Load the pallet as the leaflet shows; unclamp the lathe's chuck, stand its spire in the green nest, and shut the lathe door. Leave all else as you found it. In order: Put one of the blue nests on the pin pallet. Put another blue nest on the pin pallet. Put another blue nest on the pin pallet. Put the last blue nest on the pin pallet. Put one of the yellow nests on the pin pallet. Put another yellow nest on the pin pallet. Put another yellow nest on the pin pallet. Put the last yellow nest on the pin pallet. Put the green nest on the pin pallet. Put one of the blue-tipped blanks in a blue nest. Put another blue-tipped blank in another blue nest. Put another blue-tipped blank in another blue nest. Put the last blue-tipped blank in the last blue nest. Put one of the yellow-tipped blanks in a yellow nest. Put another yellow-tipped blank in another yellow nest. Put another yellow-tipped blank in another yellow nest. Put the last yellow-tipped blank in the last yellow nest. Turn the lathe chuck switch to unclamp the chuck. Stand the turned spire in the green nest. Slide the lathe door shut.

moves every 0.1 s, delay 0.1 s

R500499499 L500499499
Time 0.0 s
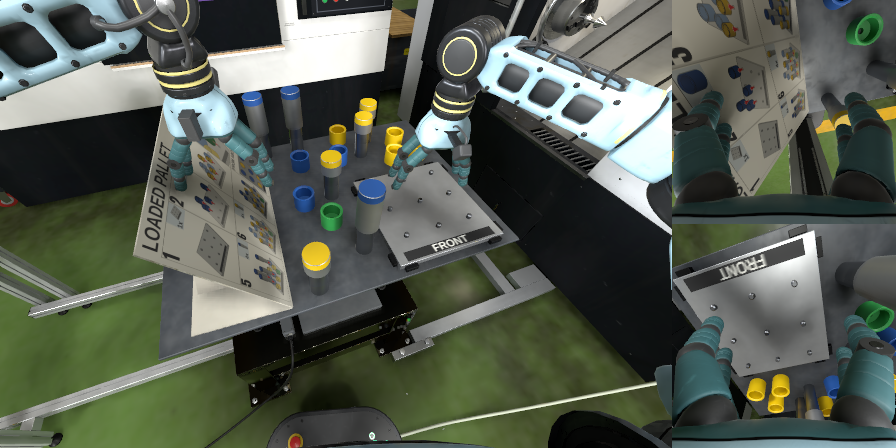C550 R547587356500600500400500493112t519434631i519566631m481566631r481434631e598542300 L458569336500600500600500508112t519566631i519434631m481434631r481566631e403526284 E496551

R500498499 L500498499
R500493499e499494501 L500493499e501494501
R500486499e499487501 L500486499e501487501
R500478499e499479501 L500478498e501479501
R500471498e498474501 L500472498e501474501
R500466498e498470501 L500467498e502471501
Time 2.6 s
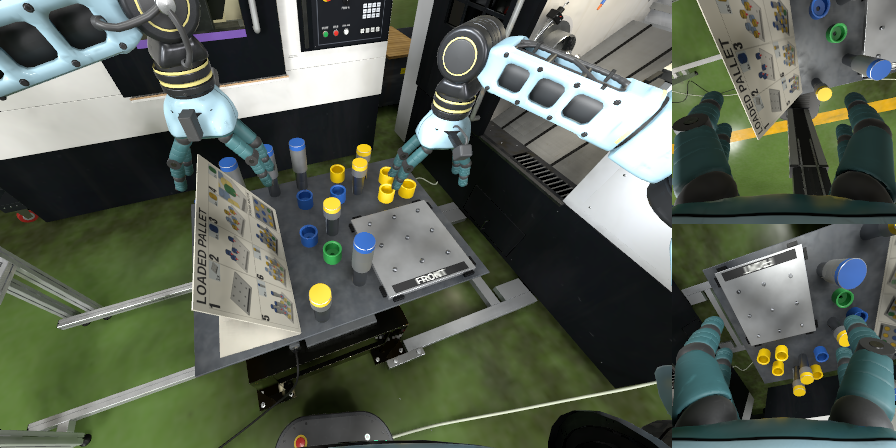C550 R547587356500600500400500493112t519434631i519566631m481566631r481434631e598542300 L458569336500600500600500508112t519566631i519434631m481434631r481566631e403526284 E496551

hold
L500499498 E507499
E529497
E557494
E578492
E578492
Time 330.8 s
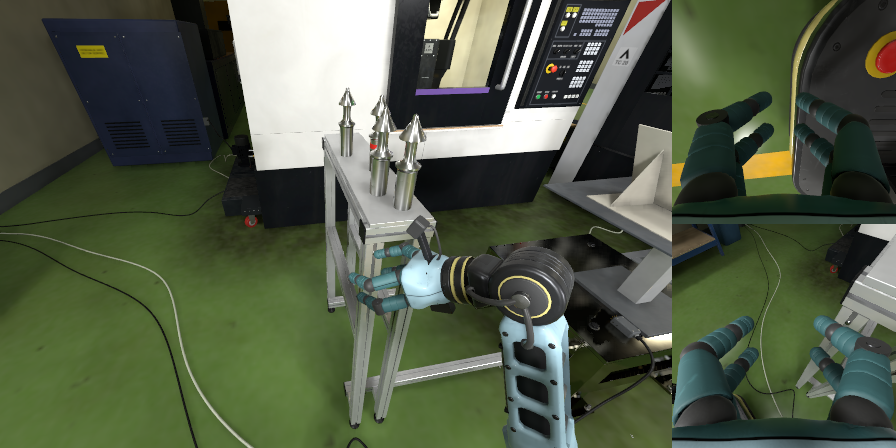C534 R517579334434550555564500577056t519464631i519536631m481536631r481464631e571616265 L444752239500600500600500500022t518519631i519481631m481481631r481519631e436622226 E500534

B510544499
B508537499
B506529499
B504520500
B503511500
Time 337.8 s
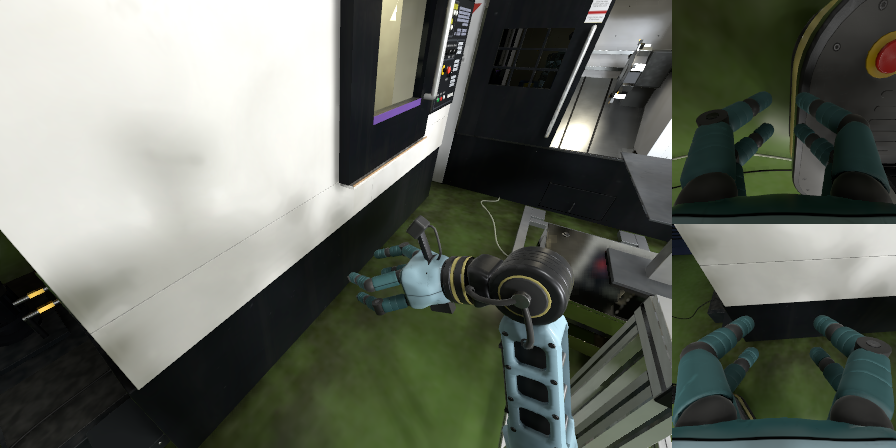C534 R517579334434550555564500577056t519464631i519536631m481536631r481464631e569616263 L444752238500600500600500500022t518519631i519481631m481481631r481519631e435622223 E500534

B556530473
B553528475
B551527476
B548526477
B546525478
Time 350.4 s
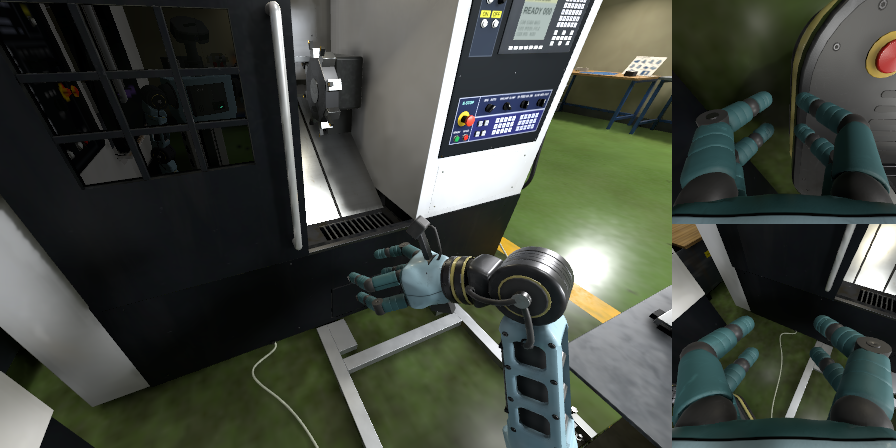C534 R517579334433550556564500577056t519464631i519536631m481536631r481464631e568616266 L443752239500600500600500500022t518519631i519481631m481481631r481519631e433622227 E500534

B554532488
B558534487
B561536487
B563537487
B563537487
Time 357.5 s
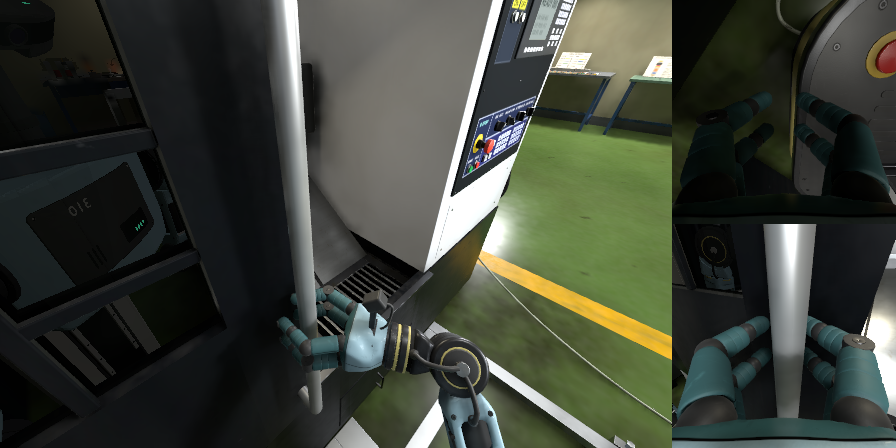C534 R487582315404500528528500596024t519480630i519519630m481520630r481481630e553623236 L443752239500600500600500500022t518519631i519481631m481481631r481519631e433622227 E500534

Rt500498501i500501501m500502501r500499501
Rt500498501i500503501r500497501
hold
Rr500496501
hold
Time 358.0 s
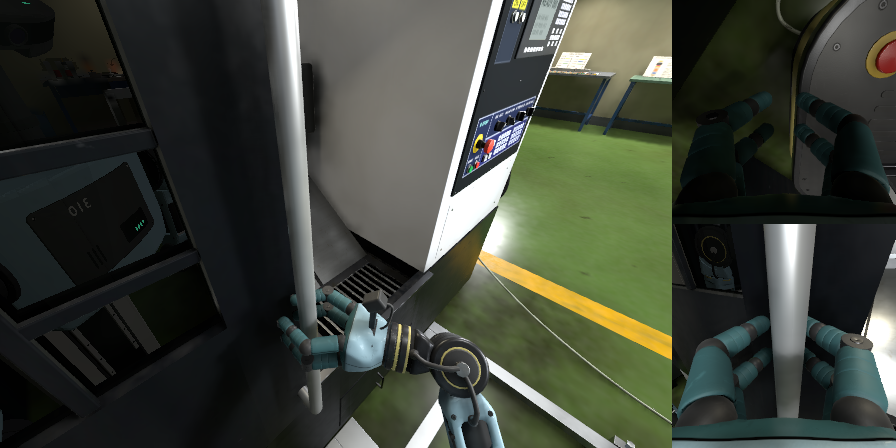C534 R487582315404500528528500596024t519479631i519519631m481520631r481481631e553623236 L443752239500600500600500500022t518519631i519481631m481481631r481519631e433622227 E500534

hold
R508500506500502500500
R516500514501505499500
R526500524501509499500
R533500532500512500500e503500509
R543500542500515500500t500503499e503500512
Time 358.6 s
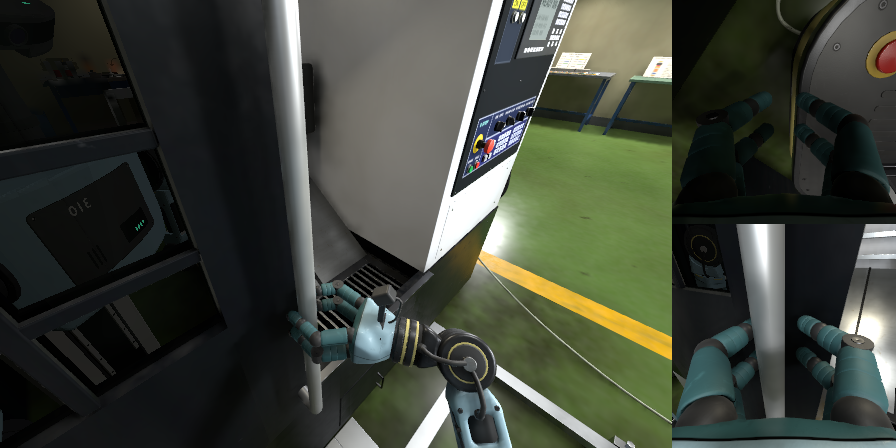C534 R490582318405500531531500595028t519476632i519521631m481521631r481476632e554623237 L443752239500600500600500500022t518519631i519481631m481481631r481519631e433622227 E500534

R554501552500518501500t500512497i500494498m500494498r500515496e504499517
R562501560499519501500t500526493i500481493m500482493r500534490e507499521
R566501564499520501500t500540489i500469485m500469485r500552482e508498525
R565501564499520501500t500545484i500467480m500468480r500559474e508497527
R563501564499521501500t500538486i500479486m500479486r500551475e507497527
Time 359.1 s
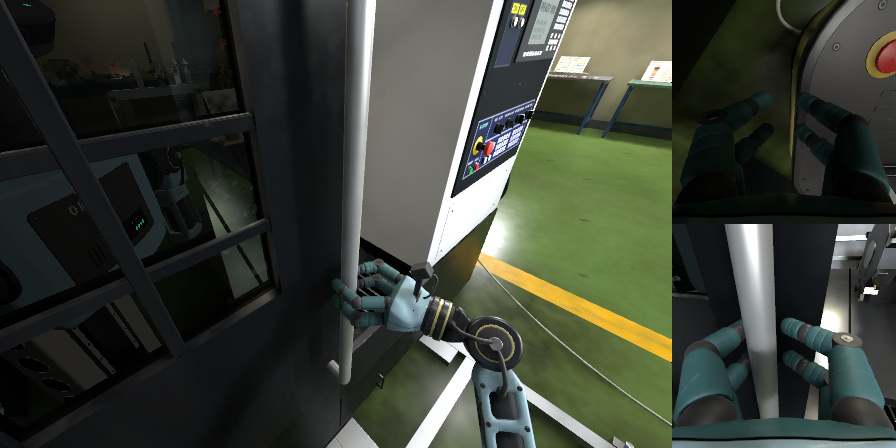C533 R510582338416500554554499584012t518473631i519501624m481501623r481472631e557623244 L444752241500600501600500500022t518519631i519481631m481481631r481519631e434622229 E500534

R560501559499520500500t500525490i500484490m500485491r500538481e507496526
R562500551500520500500t500506499i500494497m500494498r500515494e508496524
R559499546500520500500t500500502i500501501m500501502r500506499e507495524
R558499547500521500500t500497502i500506502m500506503r500501500e506494524
R559500550500521500500t500496502i500509504m500509504r500499501e507492526
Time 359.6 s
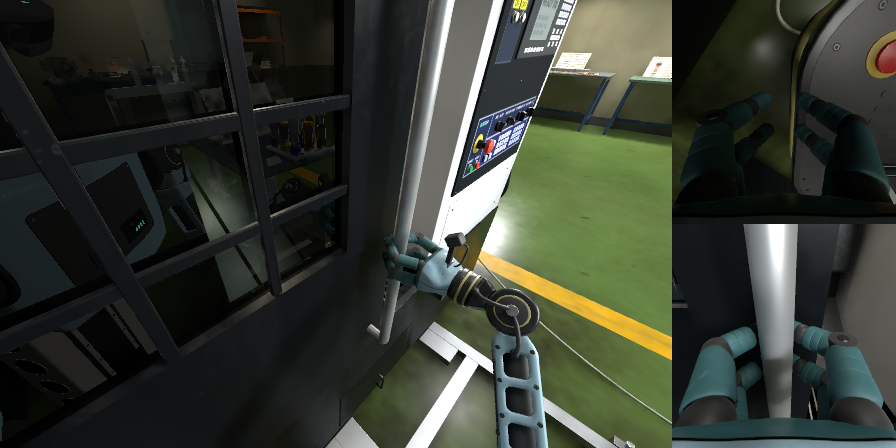C534 R532582359433500574574500567000t518487628i519502625m481502625r481487628e559621253 L444752239500600500600500500022t518519631i519481631m481481631r481519631e434622227 E500534

R561500554500521500500t500497501i500510504m500511504r500499500e507490529
R562501556500520500500t501500500i500510503m500510503r500503499e508487532
R562501556500520500500t500503499i500508502m500508502r500505499e508486533
R563501555500520500500t500506499i500504501m500504501r500509498e509483534
R563501555500519500500t500511497i500495498m500495498r500516496e509481535
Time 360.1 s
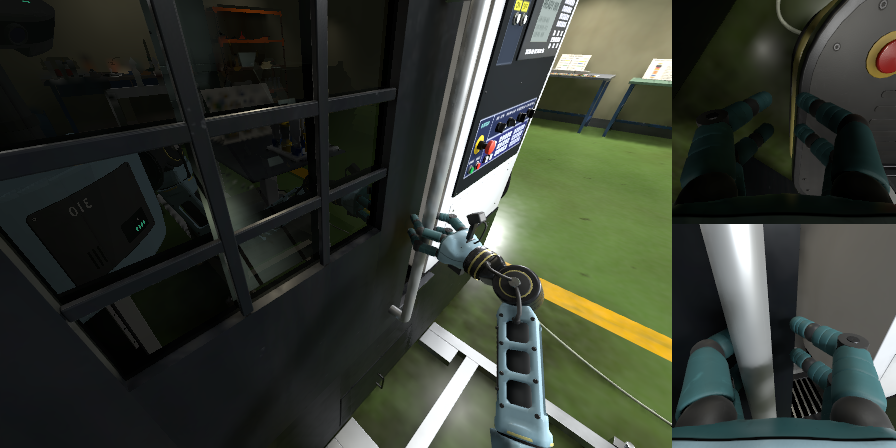C534 R553582380455500589589500545024t519474631i519514629m481515629r481474631e562617264 L445752239500600500600500500022t518519631i519481631m481481631r481519631e435622227 E500534

R562501554500519500500t500518495i500485494m500485494r500526492
R562501552500519500500t500523492i500476488m500476488r500534486
R561500549500519500500t500517494i500484492m500484492r500526489
R560500548500517500500t500505499i500499500m500499500r500512496
R555500543500515500500t500499502i500507504m500507504r500504500
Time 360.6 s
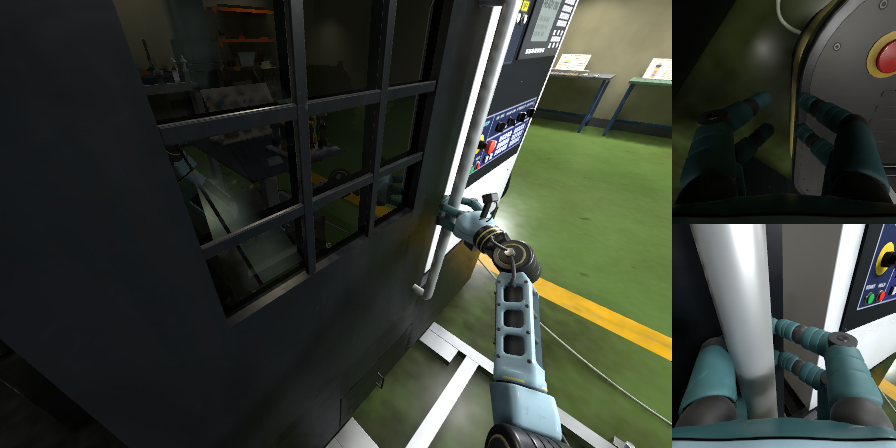C534 R575582401479500598598500521000t519488627i519499623m481500623r481489627e565609278 L444752239500600500600500500022t518519631i519481631m481481631r481519631e434622227 E500534

R549500537500514500500t500496502i500510505m500510505r500500501e513470529
R542500531500512500500t500496502i500511505m500511504r500497502e510472524
R535500525500510499500t500496501i500510504m500510503r500496502
R528500519500508499500t500497501i500508502m500508502r500496501
R522500515500507499500t500497501i500506502m500506502r500497501
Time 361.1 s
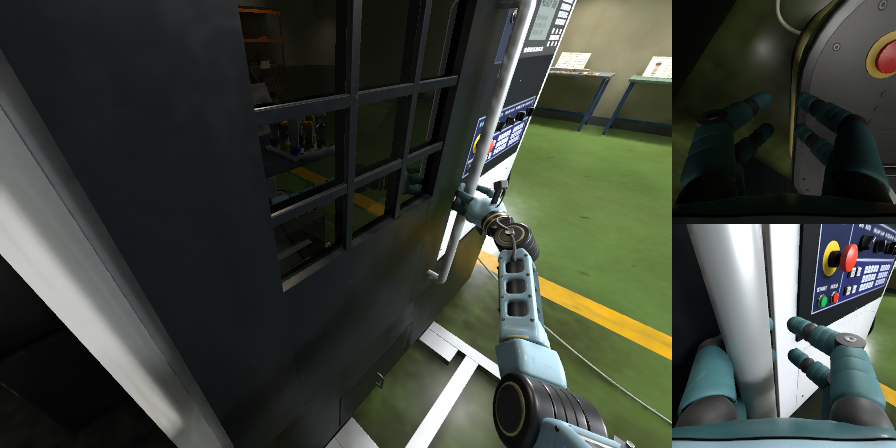C534 R591582415496500600600500504014t519482630i519512629m481513629r481483629e569598288 L444752239500600500600500500022t518519631i519481631m481481631r481519631e433622227 E500534

R519500513500506500500i500505501r500498501
R516500512t500499500m500503501
R515500512500503500500
R514500511t500503499i500497499m500498499r500506499
R512500509t500507499i500492498m500492498r500512497
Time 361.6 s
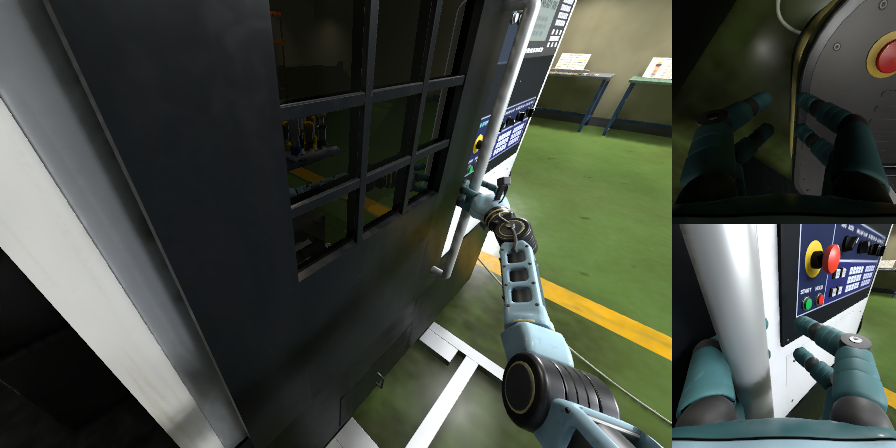C534 R596582420502500600600500498024t519477630i519518630m481518630r481477631e572592293 L444752239500600500600500500022t518519631i519481631m481481631r481519631e433622227 E500534

Rt500511497i500487495m500487495r500518494
Rr500514496
Rt500503499i500498499m500497499r500506499
Rt500497501i500505502m500505502r500499501
Rt500495502i500508503m500508503r500496502
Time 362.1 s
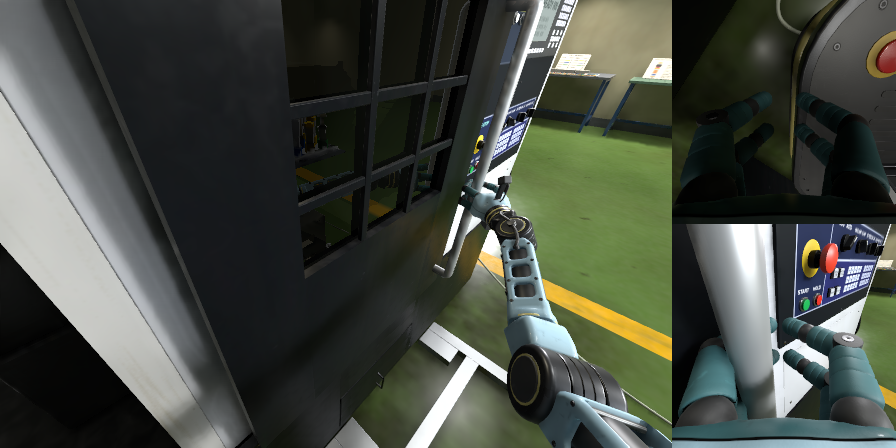C534 R598582421503500600600500497005t519485628i519507626m481507626r481487628e574589294 L444752239500600500600500500022t518519631i519481631m481481631r481519631e434622227 E500534

R505500501t500500501i500502501m500503501r500500501
R502500499t500504499i500496498m500496498r500504499
R500500498t500503498i500497498m500497498r500504498
R498500496t500500499i500500499m500500499r500501499
R496499494t500491501i500513502m500512502r500492501
